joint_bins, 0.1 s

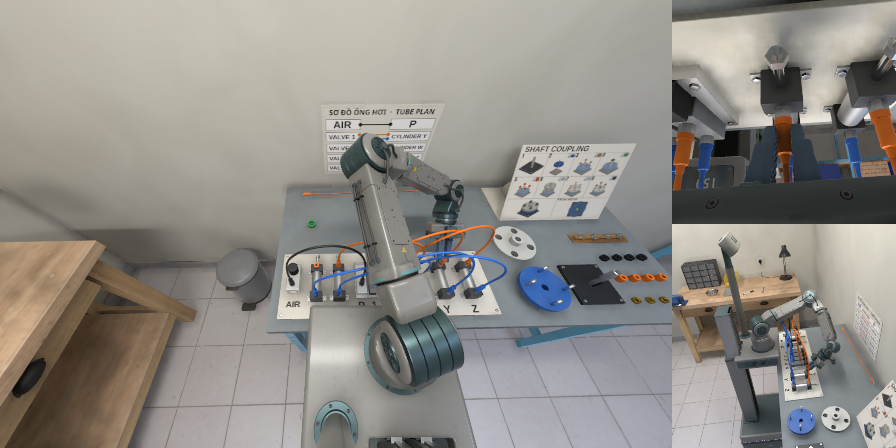R joints -18 69 -60 108 30 73 119, 341 -209 82, -71 0 -71, 2 -100 -1, 12. Torso joints 609. Base. Head 0 54. Camera -4 150 760, 58 0 -81, 0 -100 0

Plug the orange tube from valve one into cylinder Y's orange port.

128 128 128 128 128 128 128 56 128 128 128 128 128 128
